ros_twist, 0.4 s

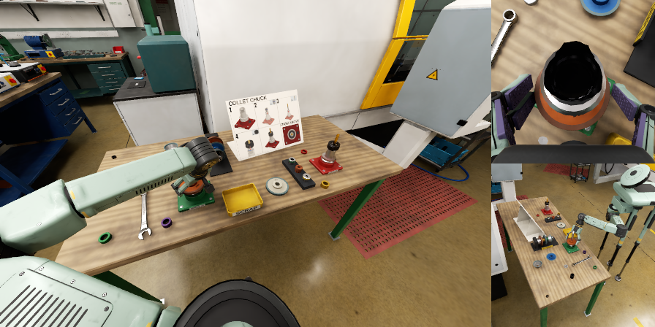R 685 145 86, 41 34 -85, 64 -77 0, 105. Base. Head -7 41. Camera 240 -10 555, 75 -9 -66, -12 -99 0

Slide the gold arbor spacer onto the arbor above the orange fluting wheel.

twist: {linear: {x: 0.000, y: 0.001, z: 0.070}, angular: {x: -0.05, y: 0.07, z: 0.00}}
gripper: {position: 0.114}
cmd_vel: {linear: {x: 0.000, y: 0.000}, angular: {z: 0.000}}
head: {pan: 0.00, tilt: 0.00}
